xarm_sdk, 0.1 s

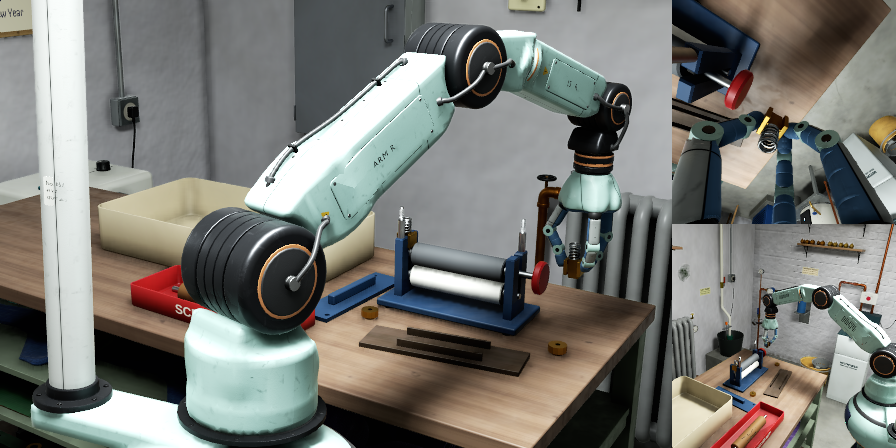R 599 -257 133, -1 1 -100, -12 -99 -1, 15, tips 0 -34 147, 5 4 146, -6 4 146. Base. Camera -835 -469 638, 87 39 -30, 41 -91 0
arm.set_servo_cartesian([599.4, -256.8, 133.2, -179.6, 0.6, -7.0])
arm.set_gripper_position(92)
arm.move_thumb(0.0, -33.6, 146.5)
arm.move_index(4.7, 4.2, 145.7)
arm.move_middle(-5.9, 4.1, 145.6)
base.move(0.0, 0.0, 0.0)

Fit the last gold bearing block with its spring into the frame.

arm.set_servo_cartesian([605.4, -224.0, 168.9, -179.3, 0.7, -7.0])
arm.set_gripper_position(88)
arm.move_thumb(0.0, -14.6, 139.7)
arm.move_index(-13.6, -8.1, 131.1)
arm.move_middle(13.8, -7.6, 131.3)
base.move(0.0, 0.1, 0.0)
